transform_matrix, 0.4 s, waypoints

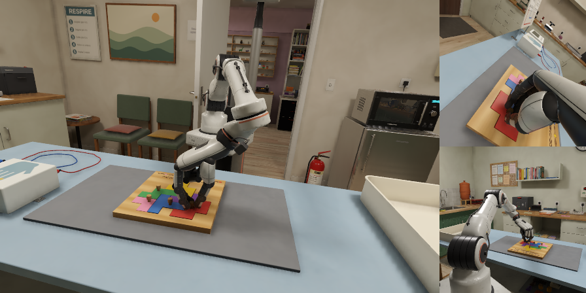R 694 310 48, 1 1 -100, 37 -93 0, 3, tips 21 55 176, 34 82 178, 9 77 177, -14 58 87, -31 57 79. Base. Camera 1150 616 404, -84 -43 -32, -48 88 7
matrix: 0.930 0.368 0.014 0.694 0.368 -0.930 0.007 0.310 0.016 -0.002 -1.000 0.048; gripper: 0.003; thumb: 0.021 0.055 0.176; index: 0.034 0.082 0.178; middle: 0.009 0.077 0.177; ring: -0.014 0.058 0.087; little: -0.031 0.057 0.079
base: 0.000 0.000 0.000

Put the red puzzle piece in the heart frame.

matrix: 0.930 0.368 0.013 0.694 0.367 -0.930 0.007 0.309 0.015 -0.002 -1.000 0.050; gripper: 0.011; thumb: 0.021 0.051 0.176; index: 0.034 0.087 0.178; middle: 0.009 0.082 0.177; ring: -0.014 0.059 0.087; little: -0.030 0.056 0.079
